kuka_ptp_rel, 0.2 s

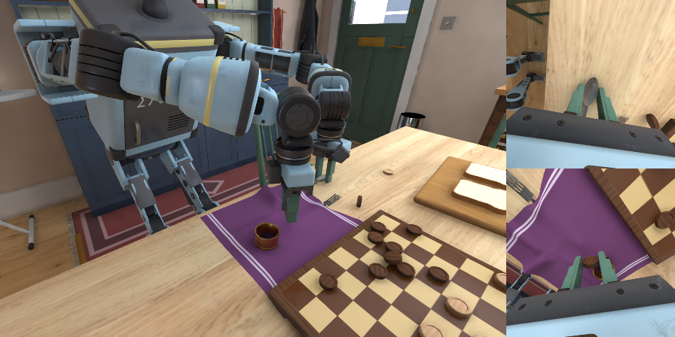R joints 125 1 -113 50 -71 76 -8, 634 -30 63, 0 1 -100, 80 -60 -1, 29. L joints 110 37 -92 87 -98 82 -45, 568 219 14, 0 1 -100, 100 -9 0, 24. Torso joints 361. Base. Camera 882 -373 388, -63 61 -48, 70 71 -1

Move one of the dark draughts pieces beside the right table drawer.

R: PTP_REL {A1 0.84, A2 3.65, A3 -0.22, A4 4.71, A5 -0.58, A6 -0.85, A7 0.82}
R: GRIP(23.3)
L: PTP_REL {A1 0.07, A2 0.73, A3 0.10, A4 -0.03, A5 0.11, A6 0.05, A7 -0.77}
L: GRIP(18.2)
